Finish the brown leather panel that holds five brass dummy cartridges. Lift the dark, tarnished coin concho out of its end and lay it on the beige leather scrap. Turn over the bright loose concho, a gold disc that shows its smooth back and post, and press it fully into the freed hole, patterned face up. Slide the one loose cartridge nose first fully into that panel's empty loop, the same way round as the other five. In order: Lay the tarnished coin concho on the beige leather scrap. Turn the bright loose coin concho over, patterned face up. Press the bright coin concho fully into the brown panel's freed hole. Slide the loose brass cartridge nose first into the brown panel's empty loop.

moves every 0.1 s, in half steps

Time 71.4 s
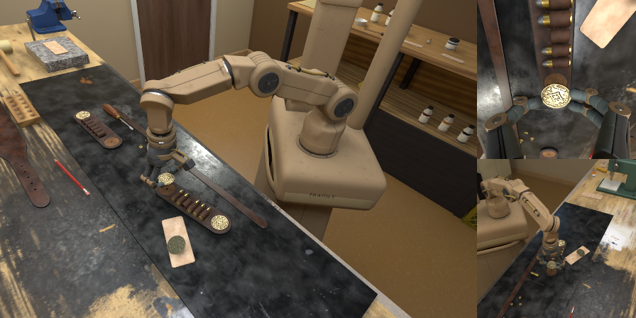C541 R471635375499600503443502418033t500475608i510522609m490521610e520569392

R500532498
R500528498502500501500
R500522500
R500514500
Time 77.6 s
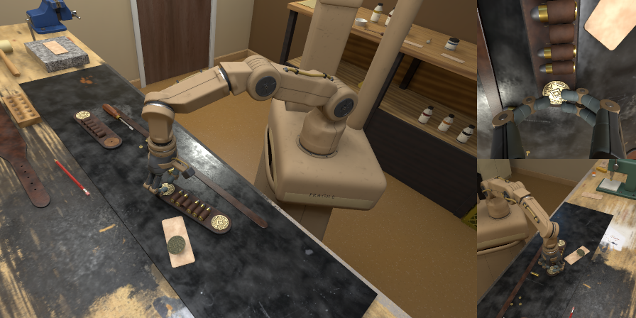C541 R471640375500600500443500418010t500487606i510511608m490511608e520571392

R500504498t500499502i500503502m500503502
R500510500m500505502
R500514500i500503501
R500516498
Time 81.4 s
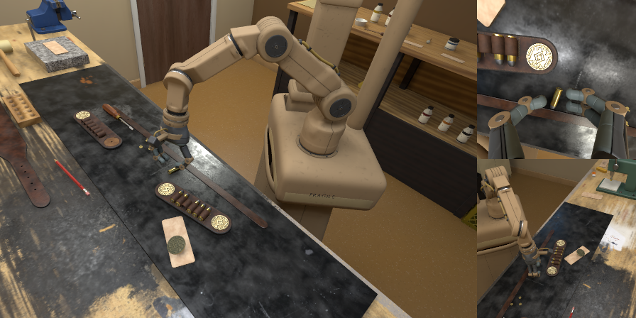C541 R471636390488598483411497546024t500480608i510518609m490518609e525555405

R501508504494536499500
R501510504494536499500
R501512504496534499500
R500512502496528499500
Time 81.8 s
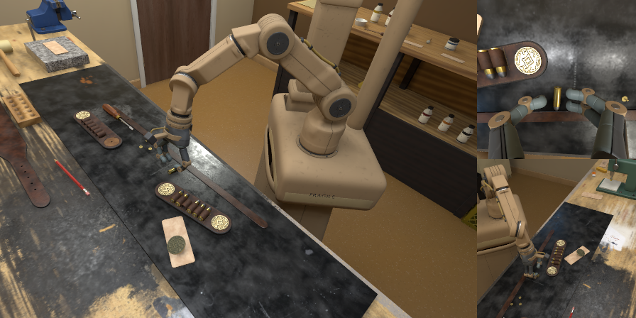C541 R472638391484597483427500568024t500480608i510518609m490518609e526554406

R500508500498516500500
hold
hold
R500512498
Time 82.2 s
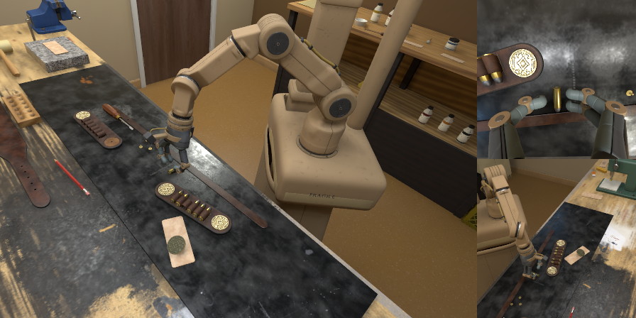C541 R472639391482597483432500573024t500480608i510518609m490518609e526554406

R500522498
R501522498
R501520498
R500516498
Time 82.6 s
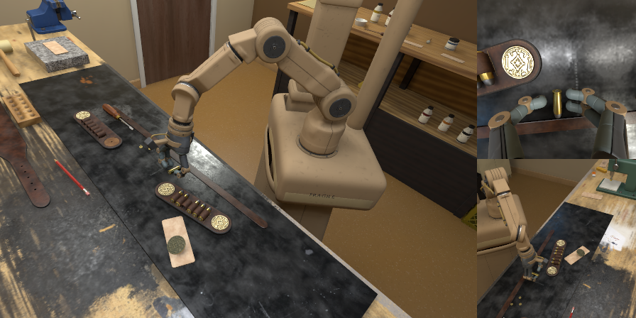C541 R472643391483597483432500573024t500480608i510518609m490518609e524557405

R500510498
R500506498
hold
hold
Rt500504500i500497500m500498501
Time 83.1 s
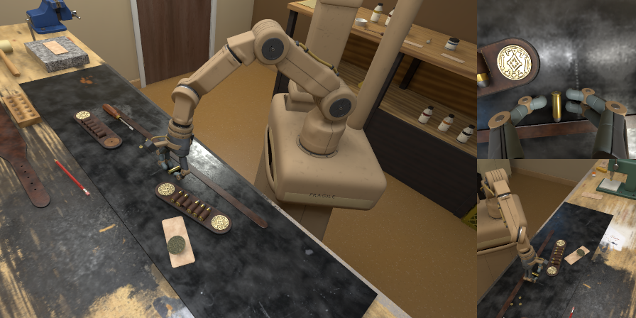C541 R471645391482597483432500573024t500480608i510518609m490518608e524557405

Rt500507500i500495500m500496501
Rt500506500i500495500
Ri500495500m500496501
Rt500502500i500495500m500496501
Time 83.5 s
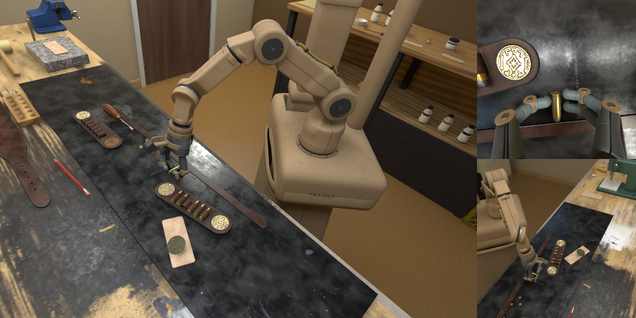C541 R471645391482597483432500573014t500486608i510514609m490514608e524557405

Rt500502500i500495500m500496501
Rt500503500i500495500m500496501
Rt500499500i500499500m500496501
Rt500500499m500501500
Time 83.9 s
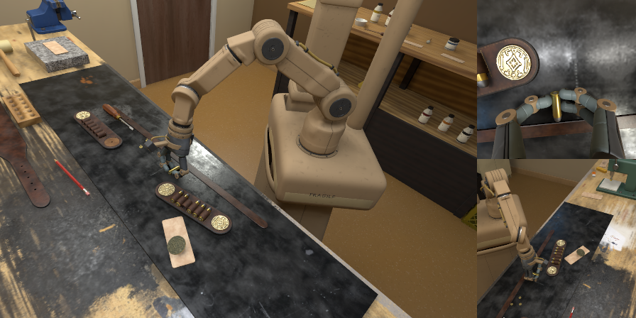C541 R471644391482597483432500573009t500487609i510510610m490511608e524557405

Rt500502498i500498499m500499500
Rt500506496i500495497m500498499
Rt500507496i500494497m500496499
hold
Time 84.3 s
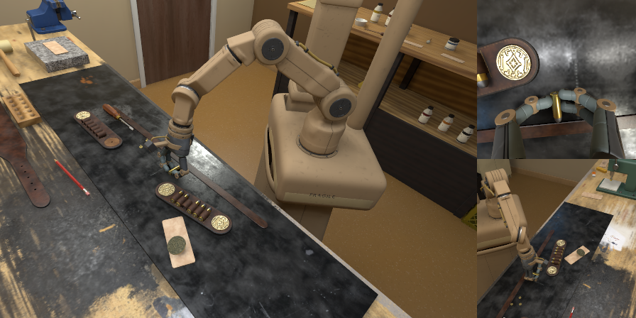C541 R472645391482597483432500573008t500488608i510509609m490511608e524557405

hold
R501494498i500494497
R501486496500498500500m500495498
R502476489m500495498
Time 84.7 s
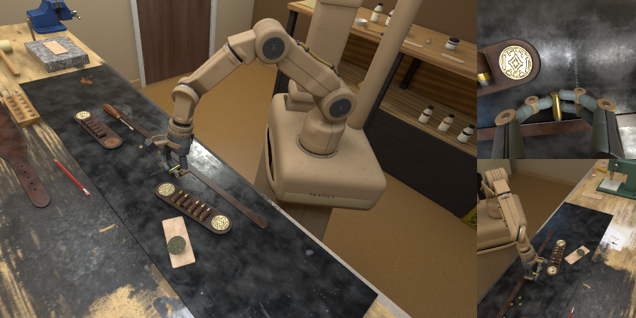C541 R472643391482597483431500573008t500488608i510509609m490511608e524556405

R501470479500496500500t500504499i500496499m500497499
R507468457500492500500i500496498
R510470436500490500500
R512476419500490500500t500504498
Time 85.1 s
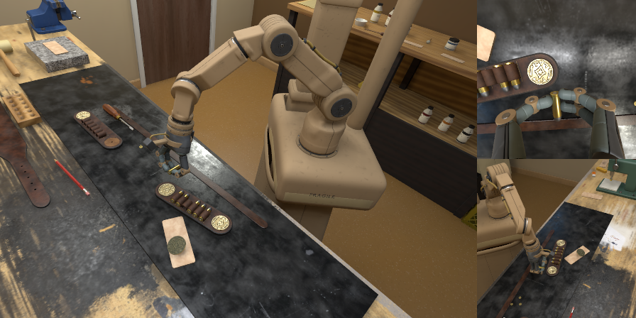C541 R473636383483597483428500569008t500488608i510509609m490511609e527554402

R512484411500492500500
R514492409500492498500t500505497i500495497m500496498
R514498409498490499500t500506497i500494497
R512506417498490500500m500495497
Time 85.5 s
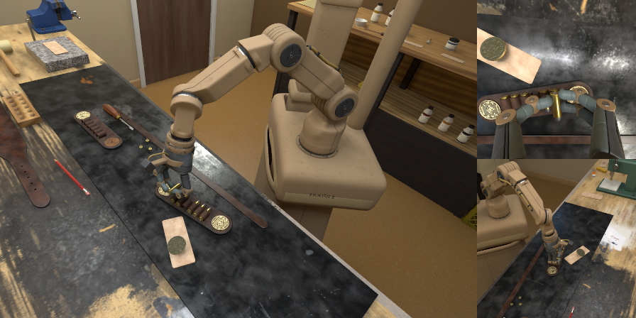C541 R476634363485597482423500564008t500488608i510509609m490510609e528555392

R510512430498492500500
R506518447498492500500
R504522466500492500500
R503516485m500496498
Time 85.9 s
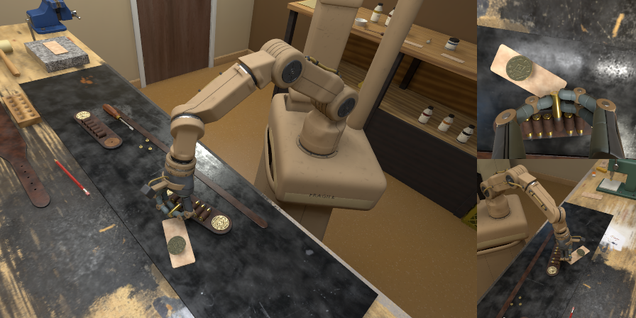C541 R478638352486597481420500559007t500488608i510509609m490510608e528560386

Rt500504498i500495498
R500500500
hold
hold
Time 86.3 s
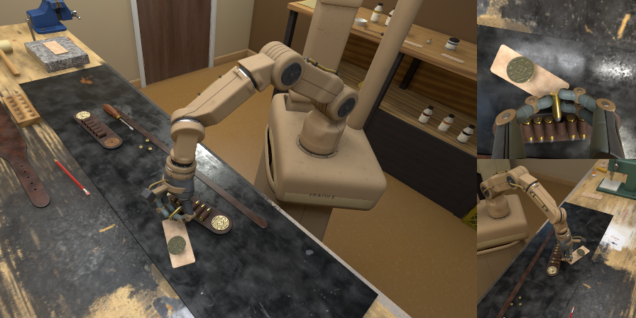C541 R478639351486597481419500559007t500488608i510509610m490510608e528561386

R499506502500502500500
R497514505500506500500
R499516506
R503512505
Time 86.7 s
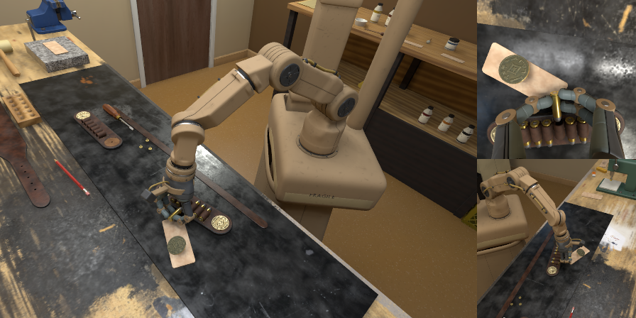C541 R478641352485597481421500561007t500488608i510509610m490510608e527561386

R506506507
R508504508
R506502509
R506500507
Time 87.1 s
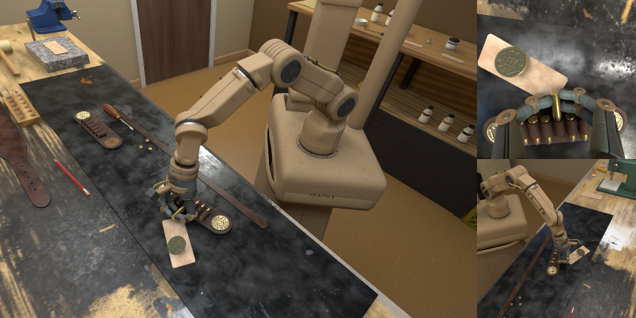C541 R479642354485597481421500561007t500488608i510509610m490510608e528560387

R506500507
R506500507
hold
hold
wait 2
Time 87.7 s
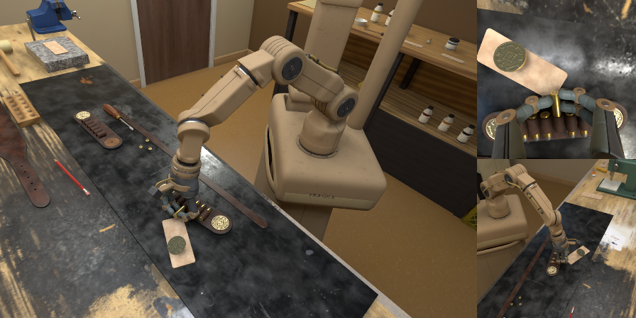C541 R480642355485597481421500561007t500488608i510509610m490510608e528559388

Rt500503499i500496498m500497499
Rt500501500i500499500m500499500
Rt500499500i500501500m500501500
Rt500499500i500502500m500502500
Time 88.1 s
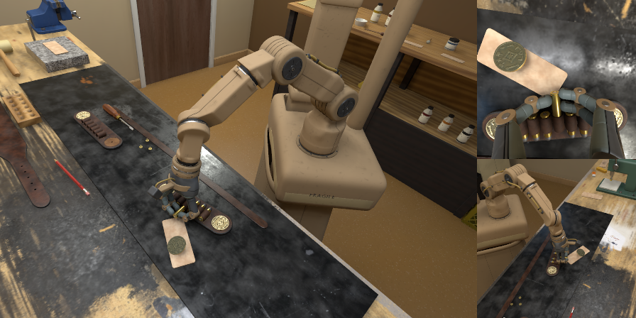C541 R480642355485597481421500561009t500487609i510510610m490511609e528559388

Rt500498499
Rt500497499i500503499m500503499
Rt500494500i500508500m500507500
Rt500496500i500507500m500508501
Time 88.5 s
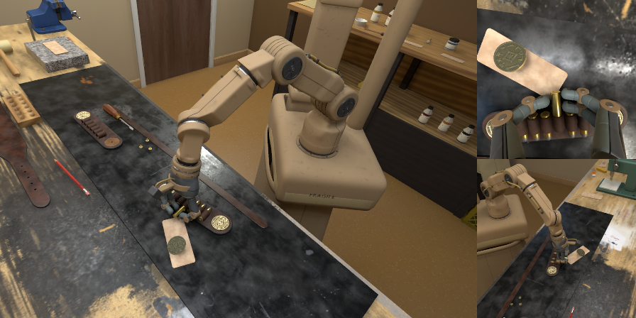C541 R480642355485597481421500561018t500483609i510514610m490515608e528559388

Ri500505500m500508501
Rm500506501
hold
hold
R500498500
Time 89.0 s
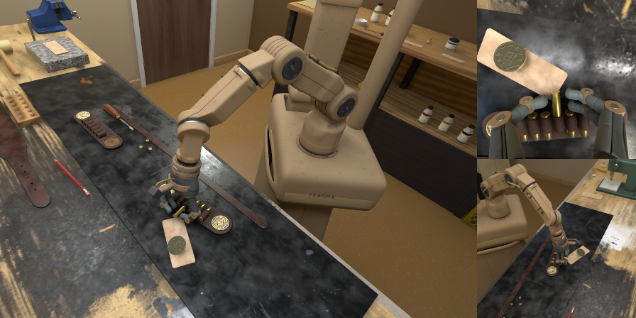C541 R480642355485597481421500561024t500481608i510518610m490521609e528559388

R500488500
R500474502m500499500
R506462507m500497500
R511456514m500496500
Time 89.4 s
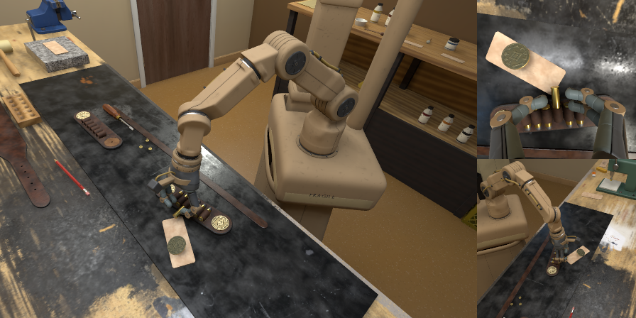C541 R480637356485597481421500561024t500481608i510518609m490521609e530556389

R515460521
R515470521
R509484512
hold
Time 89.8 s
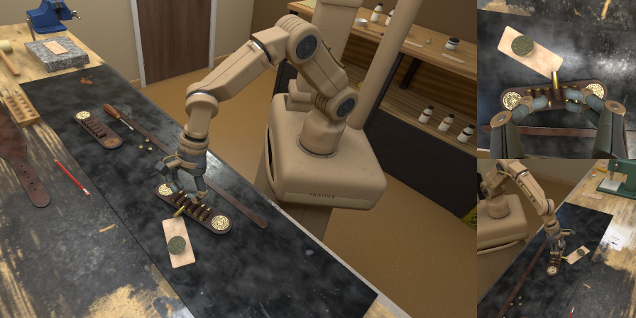C541 R483630361485597481421500561022t500481608i510518609m490518609e534550392

hold
hold
hold
hold
Rt500494506i500506506m500506506
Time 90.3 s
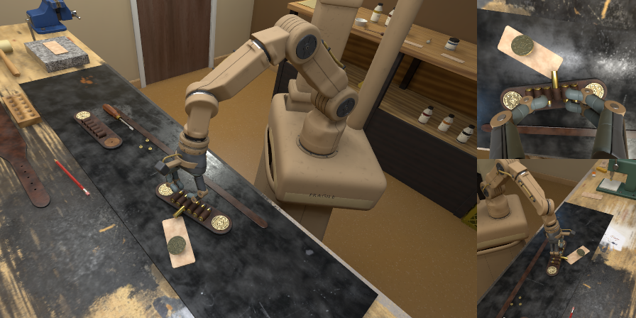C541 R483630361485597481421500561022t500481609i510518610m490518609e534550392

Rt500480514i500521514m500520514
Rt500466514i500532514m500532514
Rt500463508i500535508m500535508
Rt500475502m500524502
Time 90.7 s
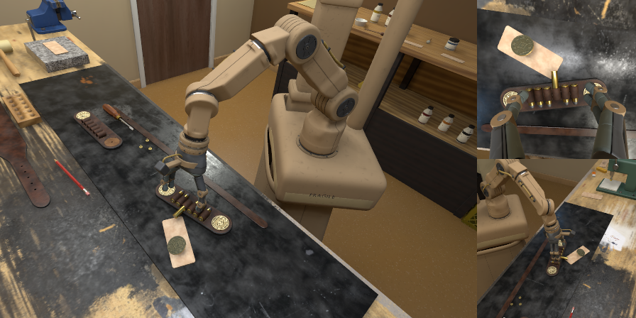C541 R483630361485597481421500561081t500451624i510547625m490547624e534550392

Rt500485498i500514499m500514499
Ri500508499m500508499
hold
R500500498500504498500t500503500i500497500m500497500
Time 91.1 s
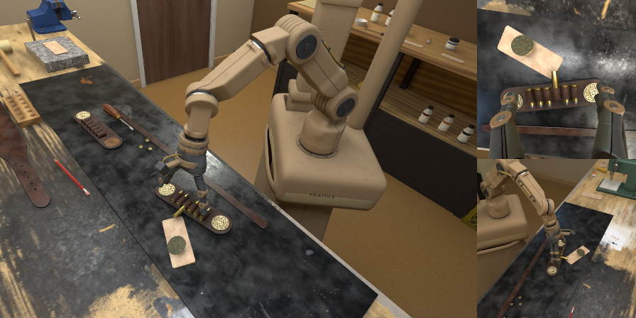C541 R483630361485597481421500561106t500437622i510563623m490563623e534550392

R500500498499516496500t500509500i500490500m500489500
R500500500499530496500t500507501i500498500m500498500
R500500500501534494500t500506502i500498501m500498501
R500500498500536492500t500501499i500499499m500499499
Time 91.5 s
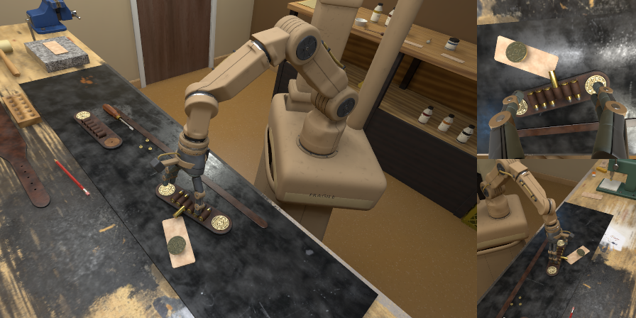C541 R483630361486598483434503575099t500445623i510558624m490557624e534550392

R500500498499536494500t500501499i500497499
R501500498499536494500t500501499
R501500498501534494500t500503499i500497499m500497499
R500502498501534494500t500501500i500499500m500498500
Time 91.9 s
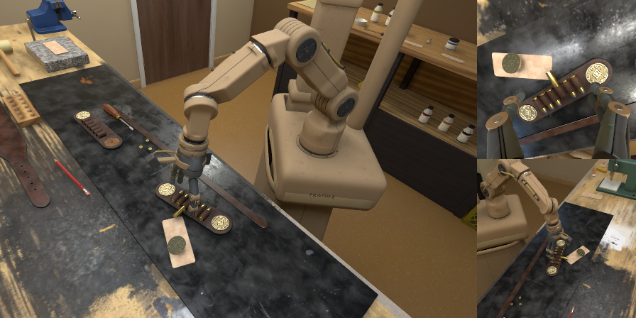C541 R483630361486598487459506591091t500448622i510553623m490552623e533551391

R500502500499536494500t500506501i500495501m500494501
R502502500498536492500t500499500i500499500m500499500
R500502500500536492500t500504501i500495501m500496501
R500502498501536494500t500499499i500500499m500501499
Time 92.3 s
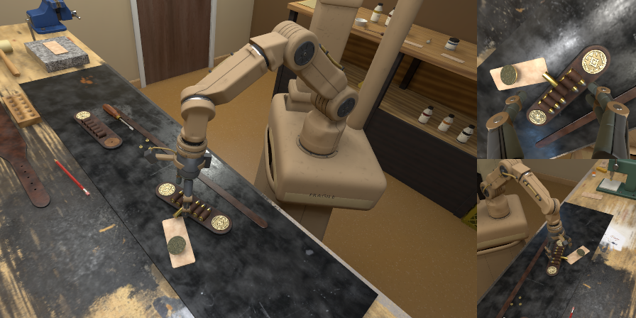C541 R484630361489599490487508599086t500450623i510550624m490549624e533552390

R501504498499534494500t500503500i500498500m500498500
R502504500499534494500t500498499i500501499m500502499
R500504500501536494500i500501500m500502500
R500504498501536494500
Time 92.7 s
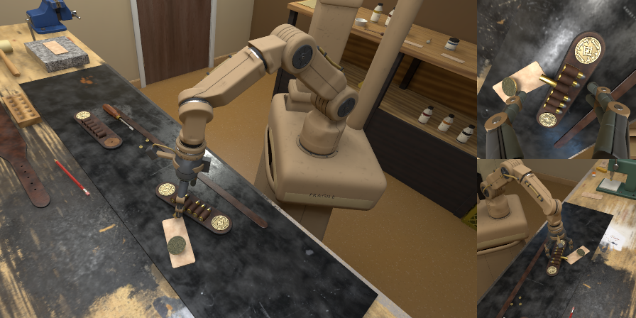C541 R484631361491599493514509599087t500449622i510550623m490550623e532553389

R500504498499534494500
R500506500498534492500
R500506500500536492500
R500508500501536494500
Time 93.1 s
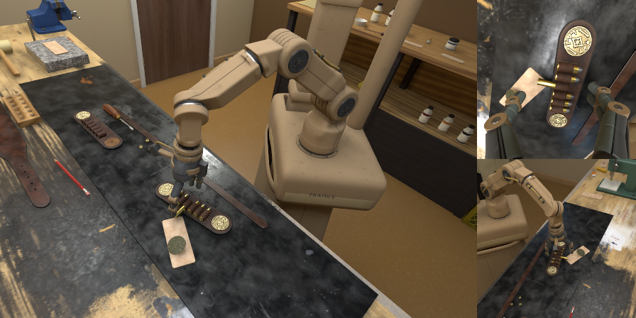C541 R484632361495600494541508591088t500448622i510551623m490551623e530556388

R500510498499532494500
R500510498499526494500
R500508500501516498500
hold
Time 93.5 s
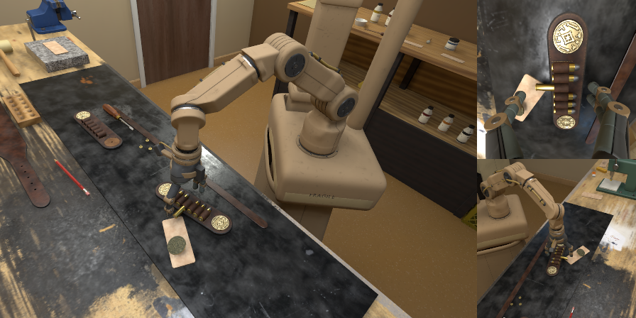C541 R484634361496600495555506583088t500448622i510551623m490551623e529557388

R501500498500500500500
hold
R500502498
R496518499500502500500
R495530497
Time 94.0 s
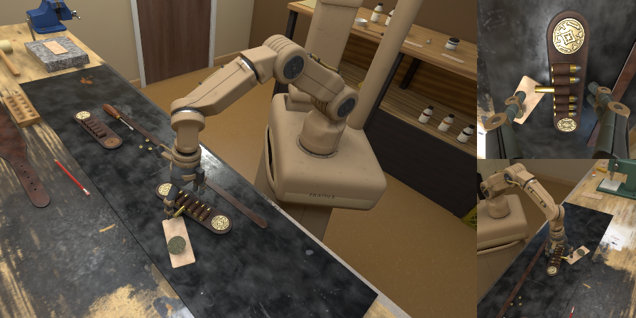C541 R484636361497600495556506583088t500448622i510551623m490551623e529558388

R497530497500502500500
R498522499t500505500i500497500m500497500
R500512502t500504500i500499500m500499500
R502504501498500500500t500508501i500494501m500494501
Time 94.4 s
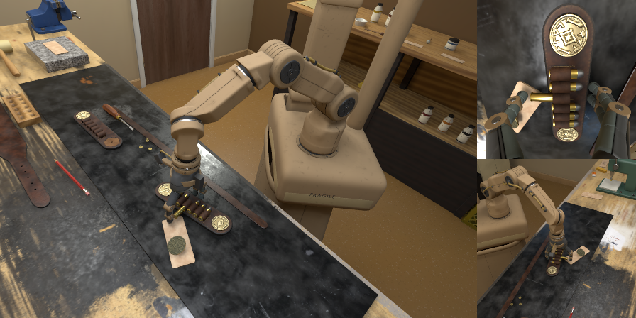C541 R484640361497600495556506582086t500451622i510551623m490551623e527561387

Rt500507501i500494501m500494501
R500500500t500507501i500493501m500493501
R500500500499500502500t500506500i500493501m500493501
R500498498495498505500t500507500i500493501m500492501
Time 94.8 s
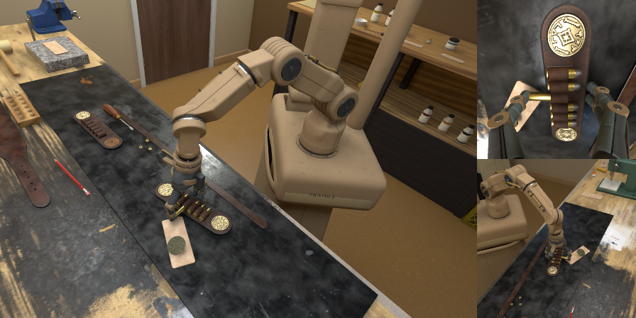C541 R484640362495600493556508582078t500456623i510548623m490548623e528559388

R500498498495498503500t500508500i500491501m500492501
R500498500495498503500t500509500i500490501m500490501
Rt500511500i500489501m500489501
R501500498499498502500t500512499i500488500
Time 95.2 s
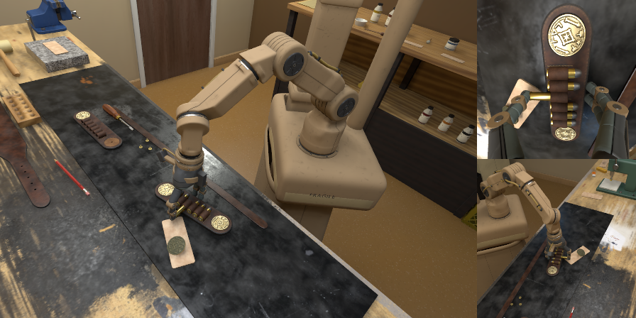C541 R484640362494599490555512583076t500457623i510547624m490547624e529557389

R501500498498496500500t500514499i500488500m500488500
R501500498498496500500t500515499i500487500m500487500
R498500499498502500500t500516499i500486500m500486500
R496500499498508500500t500517499i500485500
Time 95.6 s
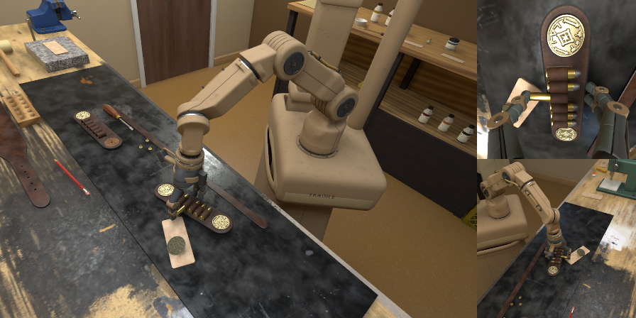C541 R484640362493599489555513583075t500457623i510546623m490546623e529557389

R498502499500504500500t500518498m500485500
R501502498502498500500t500518498i500485500m500484500
Rt500514497i500485498m500485498
Rt500517495i500479496m500479496
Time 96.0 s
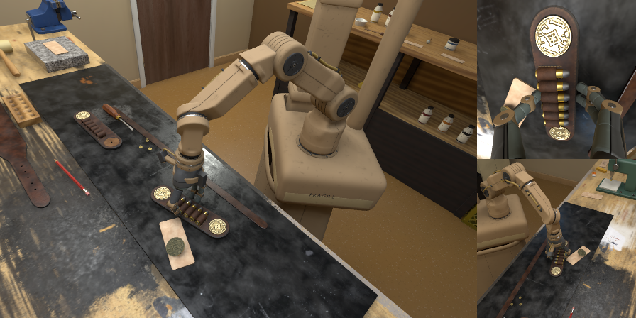C541 R484640362494599490555512583048t500472622i510534623m490535624e529557389

Rt500519495i500479496m500478496
Rt500521494i500479496m500479496
Rt500522493m500479496
Rt500524492i500479495
Rt500517495i500485497m500485497
Rt500505499i500496499m500496499
Rt500499500i500501500m500501500
Rt500499500i500501500m500501500
Rt500498500i500501500m500501500
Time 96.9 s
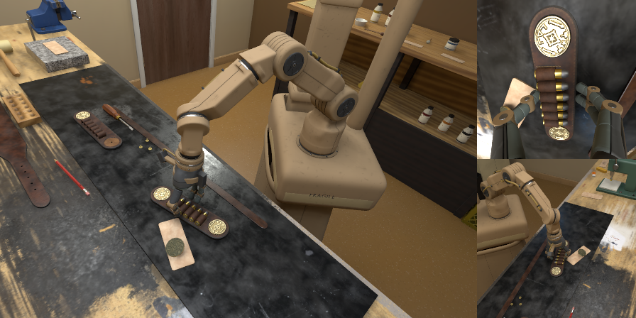C541 R484640362493599490555512583051t500469622i510534623m490535623e529557389

Rt500498500i500502500m500502500
Rt500497500i500503500m500503500
hold
Rt500496500i500501500m500501500
Ri500499500m500499500
R500496498t500496500i500501500m500501500
R500486498m500501500
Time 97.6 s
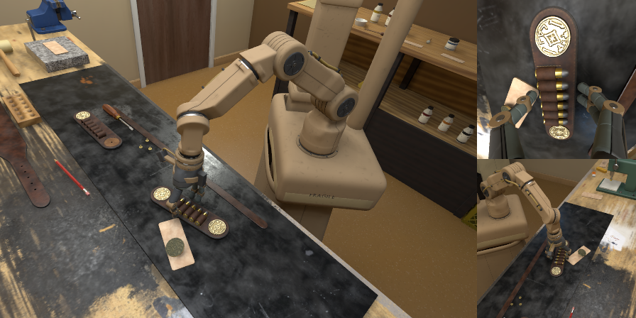C541 R484640362493599490555512583058t500465622i510536623m490536623e529557389

R500474500500498500500t500496500i500502500m500502500
R500466500t500491500i500507500m500507500
R502464500500494502500t500487500i500513500m500512500
R504472499501480506500t500486501i500517500m500517500
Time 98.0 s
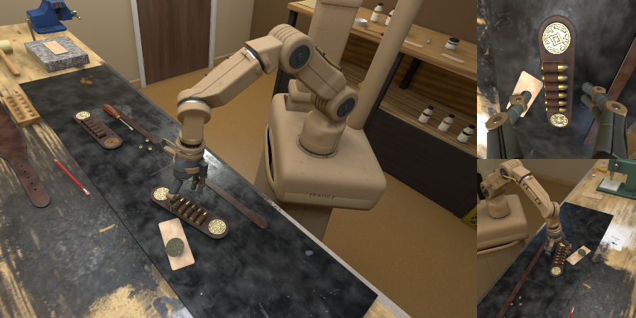C541 R484632362493599489551513585077t500454622i510545623m490545623e531554390

R504482501502470510500t500482500i500517500m500517500
R502488501502466510500t500486501i500515500m500515500
R502490500500466510500t500491500
R502490500501466512500t500495500
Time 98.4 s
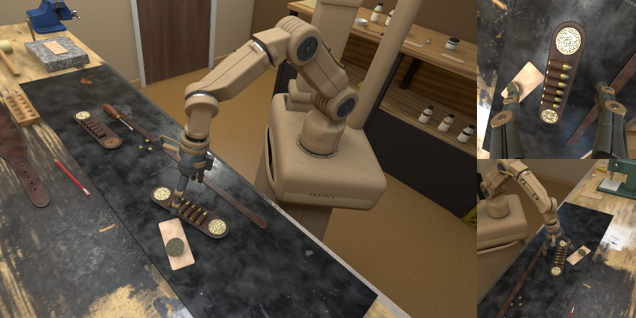C541 R485629362487598487527516595106t500438623i510563623m490563623e534550391

R504490501501466512500m500501500
R504490501502466510500
R504492501502466510500
R504492501501466512500
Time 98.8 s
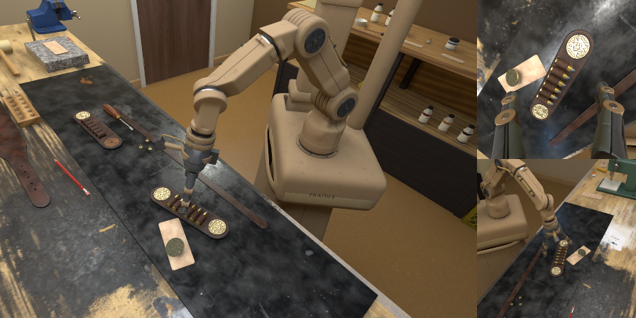C541 R486627362483597485499515599106t500436623i510563623m490563623e537547393

R502494501501466512500
R502494501500466510500
R504496501502466510500
R504496501502466510500
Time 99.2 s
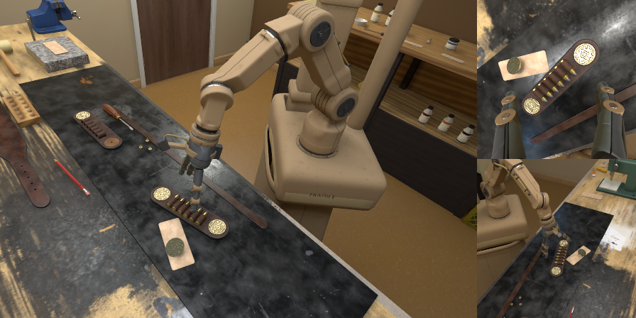C541 R487626363479596480472513595106t500436623i510563623m490563623e539545394

R504496499500466510500
R502496500501466512500
R502498501501466512500
R502498501500466510500
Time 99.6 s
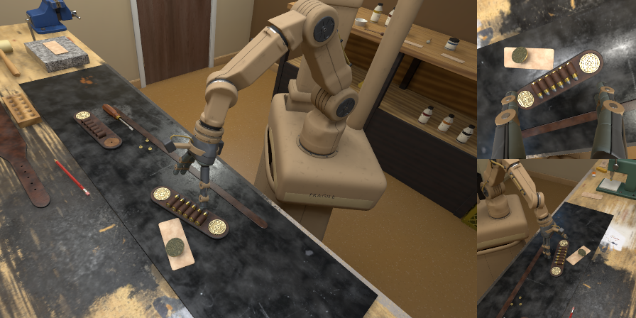C541 R487625363477594476451510586106t500436623i510563623m490563623e541543396

R502498501502466510500
R502498500502466510500
R502500500501466512500
R502500500501466512500
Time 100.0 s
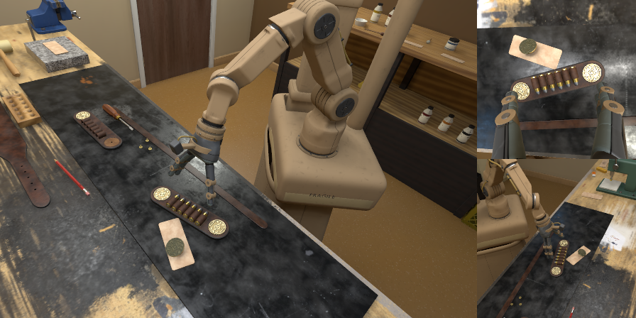C541 R488625364476592469427503568106t500436623i510563623m490563623e541542398

R500500500502466510500
R500500500502466510500
R500500500500470510500
R500500498499482506500
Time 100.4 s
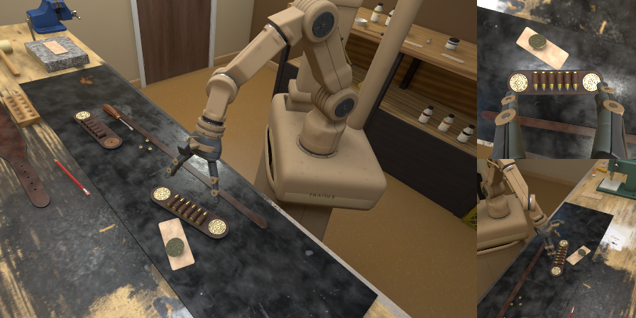C541 R488624364477591464413497550106t500436623i510563623m490563623e541542399

R500500498500494502500
hold
hold
R490520484500498500500
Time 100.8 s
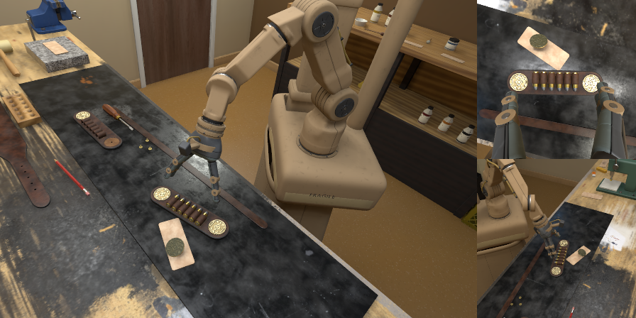C541 R488625363477590464413497549106t500436623i510563623m490563623e541542399

R483538469
R482548467500498500500
R486550475
R492542485
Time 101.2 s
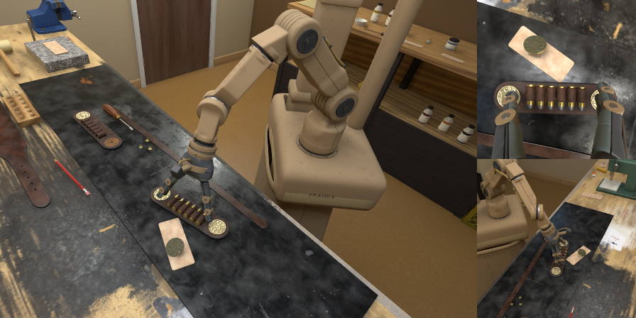C541 R485635357478591464412497547106t500436623i510563623m490563623e534548394

R496532493
R500516498500500500500
hold
R500500498
Rt500503500i500497500m500497500
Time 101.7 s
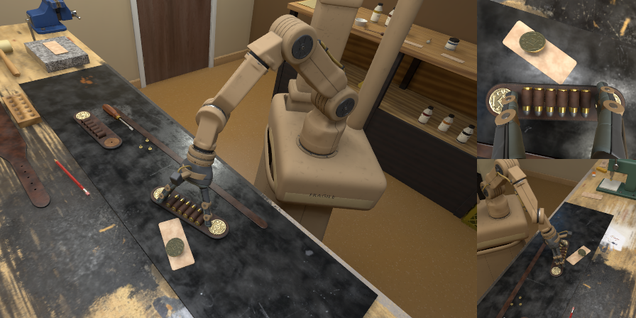C541 R484638357477591464412497547106t500436623i510563623m490563623e532551393

Rt500509500i500491500m500491500
Ri500496500m500496500
Rt500506502i500497501m500497501
Rt500510503i500494502m500494502
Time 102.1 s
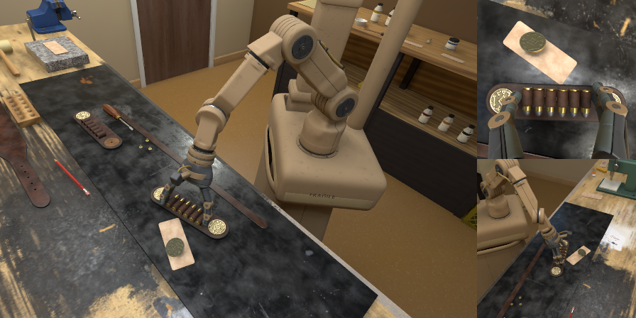C541 R484638357478591464412497547100t500443623i510557624m490557624e532551393

Rt500514504i500490503m500489503
hold
Rt500513502i500493501m500489502
hold
